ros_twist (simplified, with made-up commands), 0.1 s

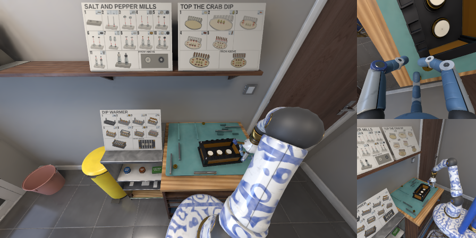R 419 -260 108, 1 0 -100, 71 -70 0, 31, tips 0 -28 146, 15 3 141, -24 14 147. Base. Camera 23 150 754, 76 -1 -65, -2 -100 0

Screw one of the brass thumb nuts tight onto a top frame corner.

twist: {linear: {x: 0.099, y: -0.038, z: 0.005}, angular: {x: 0.00, y: 0.00, z: 0.00}}
gripper: {position: 0.045}
thumb: {thumb_x: 0.000, thumb_y: 0.000, thumb_z: 0.000}
index: {index_x: 0.026, index_y: 0.006, index_z: 0.006}
middle: {middle_x: 0.000, middle_y: 0.000, middle_z: 0.000}
cmd_vel: {linear: {x: 0.000, y: 0.000}, angular: {z: 0.00}}
